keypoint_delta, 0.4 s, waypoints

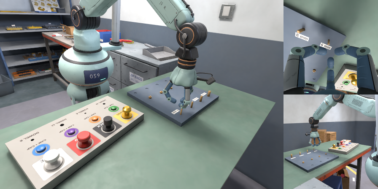R 157 316 521, -1 100 0, -78 -1 -63, 21, tips 0 -19 132, 16 10 133, -16 9 132. Base. Camera 383, 2 47 88, 100 -4 0

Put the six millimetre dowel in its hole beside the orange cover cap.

R512513500499500497506500502t500500500i500500500m500500500
